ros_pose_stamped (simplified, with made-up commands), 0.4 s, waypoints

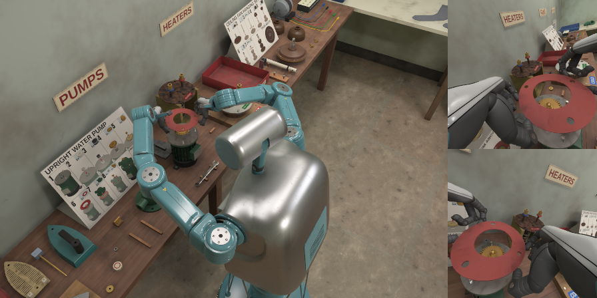R 528 -249 242, 27 31 -91, 76 -64 0, 29, tips 15 17 107, 16 77 107, 6 43 75. L 612 -151 242, -26 -31 -91, -77 64 0, 29, tips 16 -16 107, 16 -78 108, 6 -44 74. Base. Camera -198 684 1347, 36 -57 -74, -84 -54 0
right_pose: {position: {x: 0.5284, y: -0.2495, z: 0.2420}, orientation: {x: -0.886, y: -0.413, z: -0.192, w: 0.087}}
right_gripper: {position: 0.0287}
right_thumb: {thumb_x: 0.0153, thumb_y: 0.0166, thumb_z: 0.1067}
right_index: {index_x: 0.0160, index_y: 0.0772, index_z: 0.1075}
right_middle: {middle_x: 0.0060, middle_y: 0.0433, middle_z: 0.0746}
left_pose: {position: {x: 0.6124, y: -0.1508, z: 0.2417}, orientation: {x: 0.414, y: -0.886, z: 0.087, w: 0.188}}
left_gripper: {position: 0.0293}
left_thumb: {thumb_x: 0.0161, thumb_y: -0.0165, thumb_z: 0.1068}
left_index: {index_x: 0.0161, index_y: -0.0779, index_z: 0.1080}
left_middle: {middle_x: 0.0060, middle_y: -0.0436, middle_z: 0.0739}
base: {forward: 0.0000, left: 0.0000, turn_left: 0.000}

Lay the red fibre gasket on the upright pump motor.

right_pose: {position: {x: 0.5282, y: -0.2480, z: 0.2420}, orientation: {x: -0.885, y: -0.415, z: -0.190, w: 0.091}}
right_gripper: {position: 0.0285}
right_thumb: {thumb_x: 0.0163, thumb_y: 0.0166, thumb_z: 0.1061}
right_index: {index_x: 0.0159, index_y: 0.0759, index_z: 0.1074}
right_middle: {middle_x: 0.0062, middle_y: 0.0440, middle_z: 0.0751}
left_pose: {position: {x: 0.6112, y: -0.1517, z: 0.2417}, orientation: {x: 0.419, y: -0.884, z: 0.086, w: 0.189}}
left_gripper: {position: 0.0282}
left_thumb: {thumb_x: 0.0173, thumb_y: -0.0165, thumb_z: 0.1067}
left_index: {index_x: 0.0161, index_y: -0.0778, index_z: 0.1081}
left_middle: {middle_x: 0.0061, middle_y: -0.0437, middle_z: 0.0740}
base: {forward: 0.0073, left: -0.0009, turn_left: 0.002}
